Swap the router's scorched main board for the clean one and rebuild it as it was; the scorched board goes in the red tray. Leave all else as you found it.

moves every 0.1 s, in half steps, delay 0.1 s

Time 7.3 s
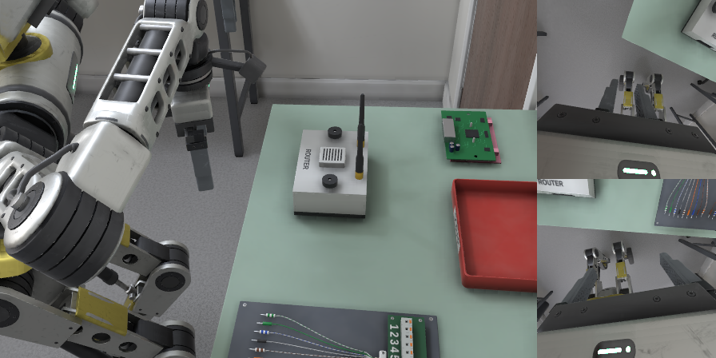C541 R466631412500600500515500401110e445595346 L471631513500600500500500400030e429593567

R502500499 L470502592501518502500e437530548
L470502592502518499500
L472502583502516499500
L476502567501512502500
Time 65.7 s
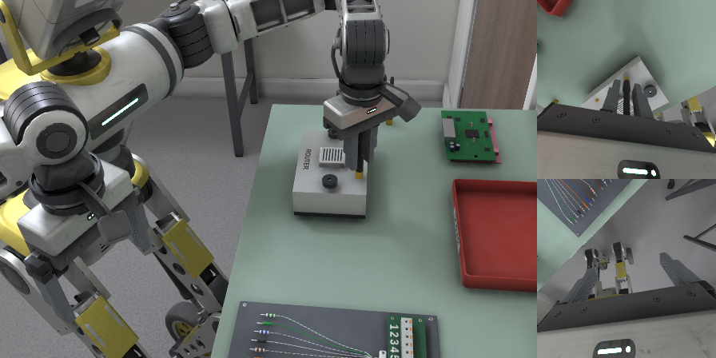C541 R443631361500600500443500418110e382595327 L525660439500600500414500449023e524613511

L500500500500500500486
hold
hold
L500500500500500500496
L500500500500492500500
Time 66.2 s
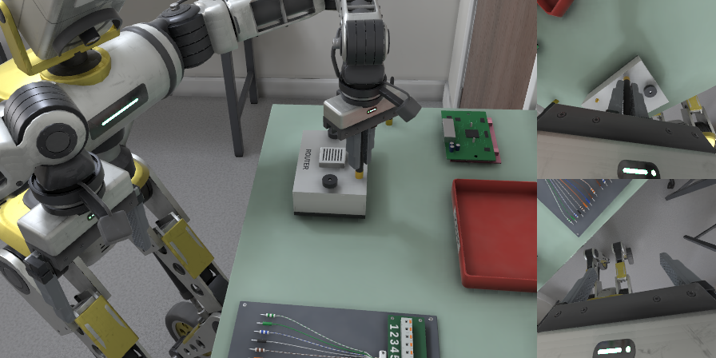C541 R443631361500600500443500418110e382595327 L525659439500600500414500449012e524613511

L500500500500454500496
L500500500500414500500
L500500500500398500500
L500500500500394500500e499492502
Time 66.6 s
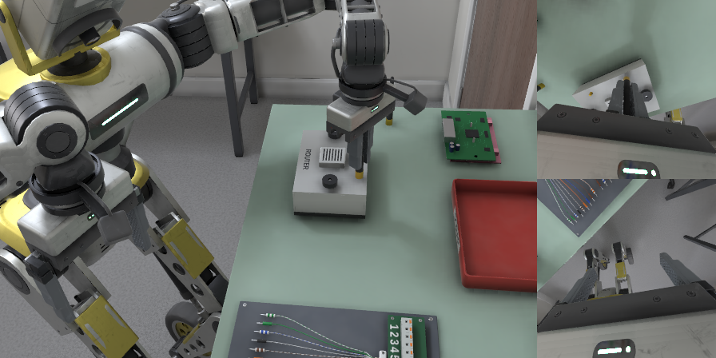C541 R443631361500600500443500418110e382595327 L525659439500600500436500423012e524613511

L500500500500394500500
L500500500500394500500
L500500500500392500500
L500500500500392500500e498490501
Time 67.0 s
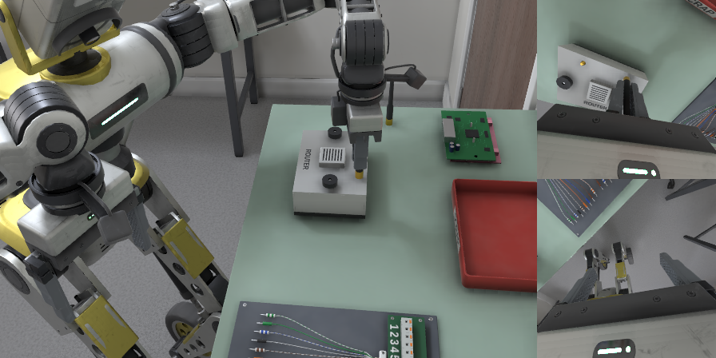C541 R443631361500600500443500418110e382595327 L525659439500600500521500402012e524612511

L501500502500392500500
L501500502500394500500
L501500502500394500500
L501500502500392500500
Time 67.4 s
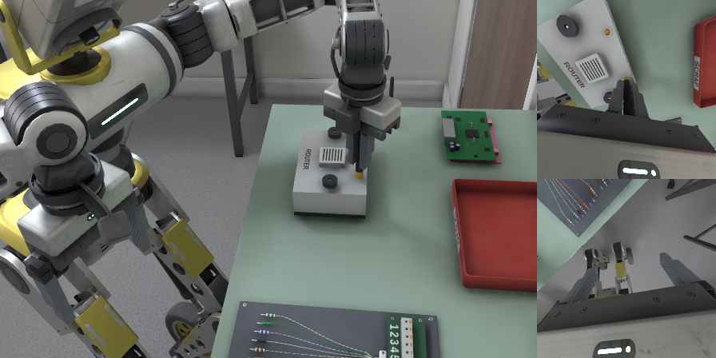C541 R443631361500600500443500418110e382595327 L525659439500600500586500448012e524611511

L501500502500392500500e497490505
L501500502500394500500
L501500502500394500500
L499500502500392500500
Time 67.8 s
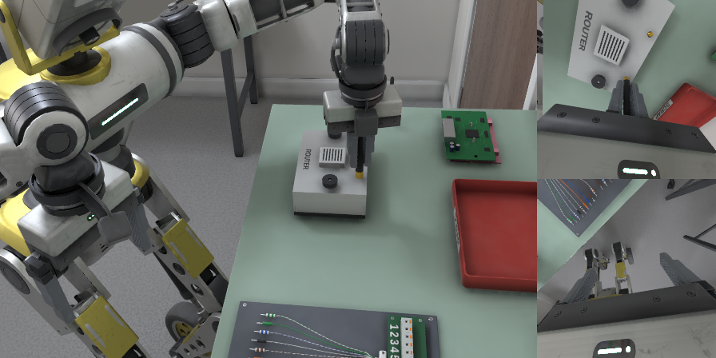C541 R443631361500600500443500418110e382595327 L525659439500600500596500527012e524609511

L498500501498392501500e497490503
L500500500500394500500
L500500500501394502500
L500500500501392502500
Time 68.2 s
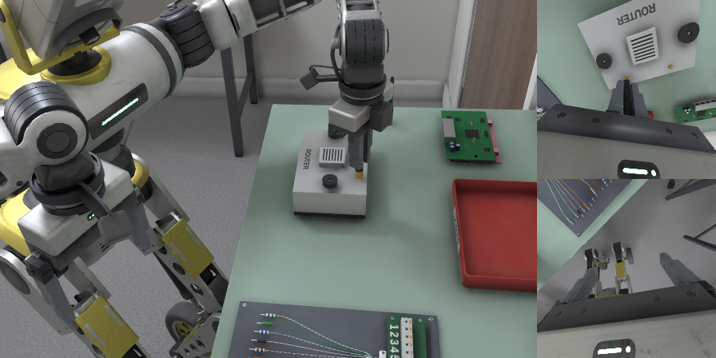C541 R443631361500600500443500418110e382595327 L525659439500600500555500583012e523608511

L500500500500392500500
L500500500500394500500e497488503
L498500501500394500500
L500500500500392500500
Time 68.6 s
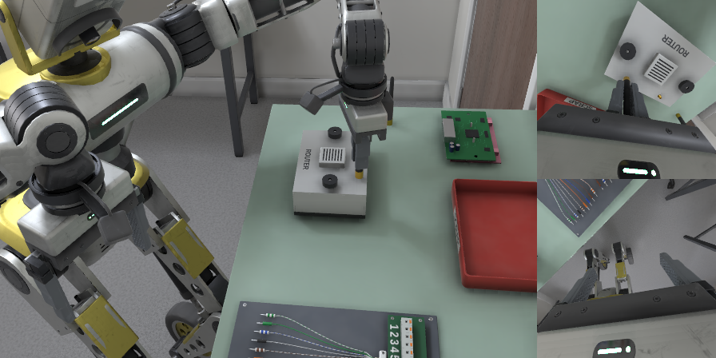C541 R443631361500600500443500418110e382595327 L525659439500600500467500594012e523606511

L500502500500392500500
L500500500500400500500
L500496500500440500500
L500494500500480500500
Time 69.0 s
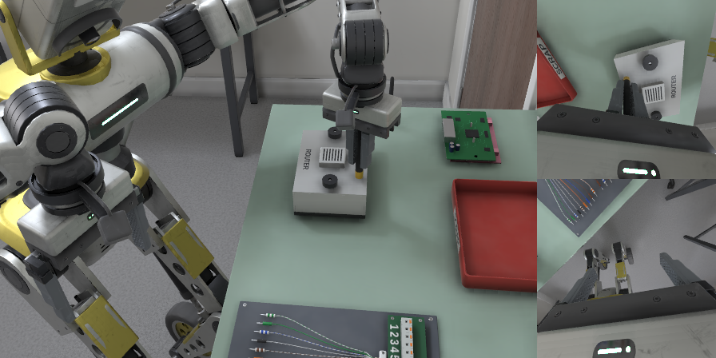C541 R443631361500600500443500418110e382595327 L525659439500600500414500551012e523606511

L500494500
hold
hold
hold
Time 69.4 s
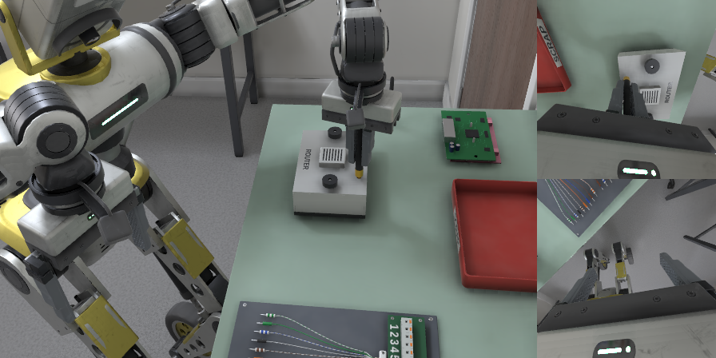C541 R443631361500600500443500418110e382595327 L525658439500600500410500544012e522605511

L500490500500518500500
L501480498500542500500e498488499
L502478487500566500500
L505484476500586500500
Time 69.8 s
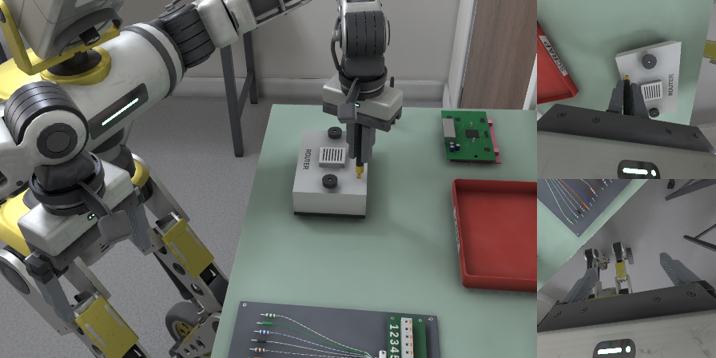C541 R443631361500600500443500418110e382595327 L525655438500600500427500568012e522604510

L508500464500596500500
L510512455500600500500
L512520449500600500500
L512524447500600500500e512508447
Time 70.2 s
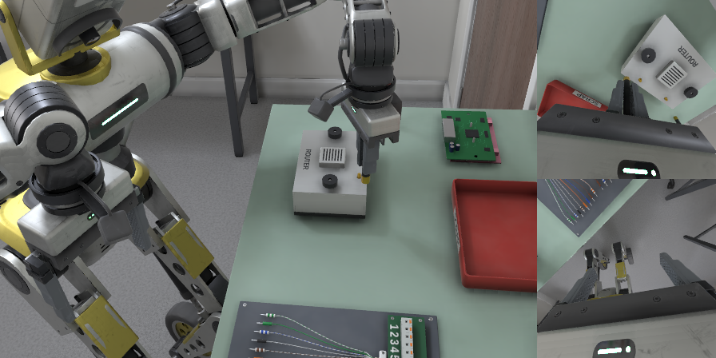C541 R443631361500600500443500418110e382595327 L527657429500600500493500600012e525605501

L512524449498600501500e509508452
L512524449498600499500e507512454
L513526450498602499500e506516450
L512530455499602498500
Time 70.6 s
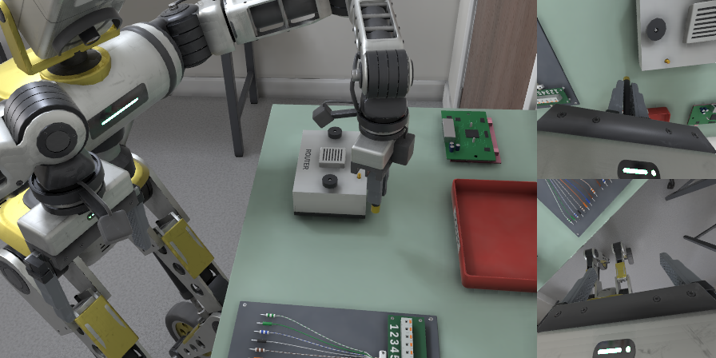C541 R443631361500600500443500418110e382595327 L529662419500600500556500583012e527607492

L507536467500598500500
L505542480500592500500
L502538491499576498500
L501530498499554498500
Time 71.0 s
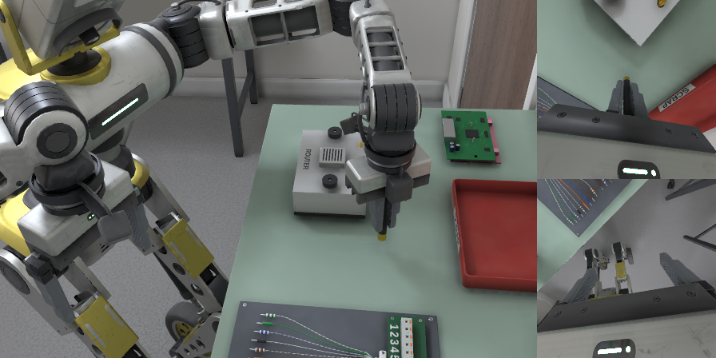C541 R443631361500600500443500418110e382595327 L531670412500600500597500526012e528612484

L500522500500530500500
L501516502500512500500
L499510502500504500500
L500506500
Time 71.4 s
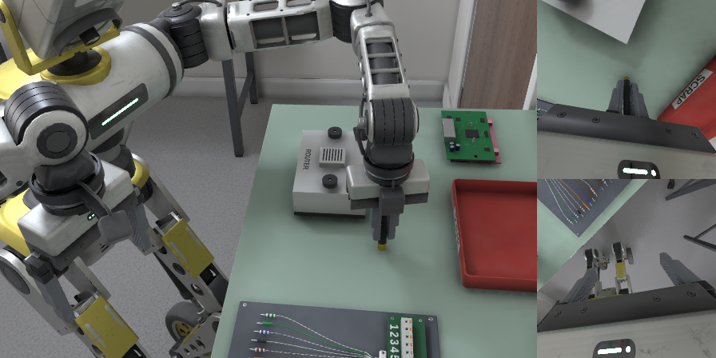C541 R443631361500600500443500418110e382595327 L531674412500600500600500505012e528615484

L500504500
hold
hold
L500500500
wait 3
L500500500500500500526
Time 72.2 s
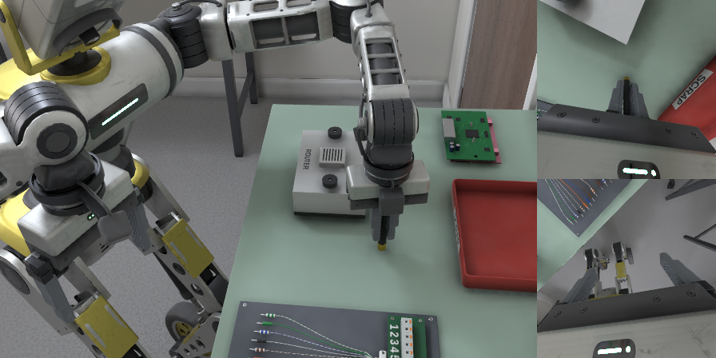C541 R443631361500600500443500418110e382595327 L531674412500600500600500505012e528615484

hold
hold
hold
L500492500500508500500
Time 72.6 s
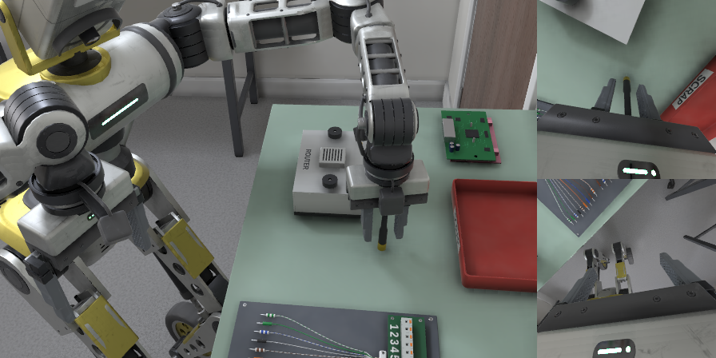C541 R443631361500600500443500418110e382595327 L531674412500600500600500505038e528615484

L500474500500526500500
L500448500500550500500
L500420500500576500500
L499406504500592500500
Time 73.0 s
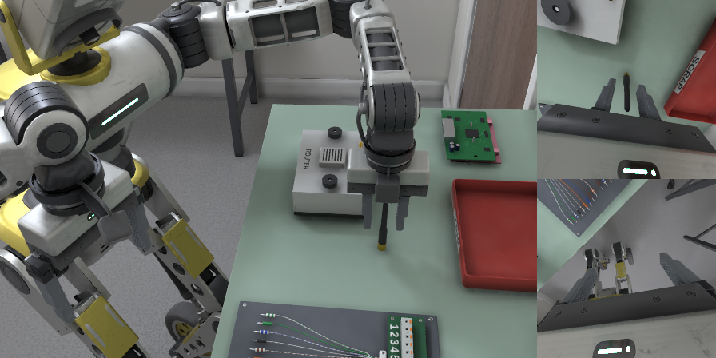C541 R443631361500600500443500418110e382595327 L531663412500600500595500469038e528611484

L495414518500600500500
L491438540500604500500
L483476570500604500500
L477506594502604499500e495512589
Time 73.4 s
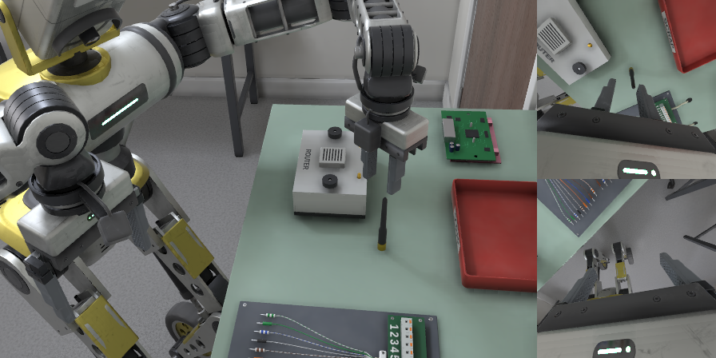C541 R443631361500600500443500418110e382595327 L529650419500600499554499416038e527607488

L474520603502604499500e487518600
L472520604501602502500e480524602
L472522606502602501500e471528602
L474522605502602499500e461528603
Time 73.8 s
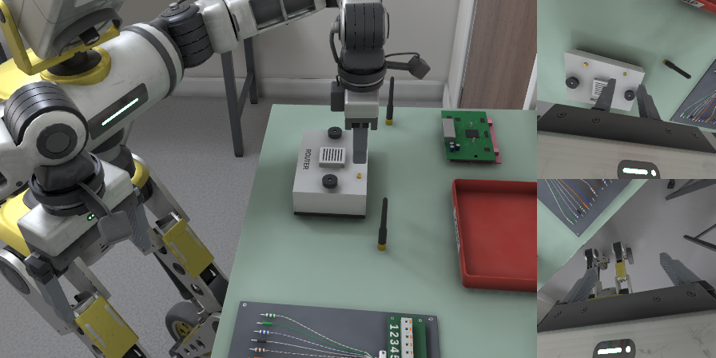C541 R443631361500600500443500418110e382595327 L523654444500600500469500405038e523613515

L474522603500602500500e450526600
L475520595502594501500
L481520572502576501500
L489518547500554500500
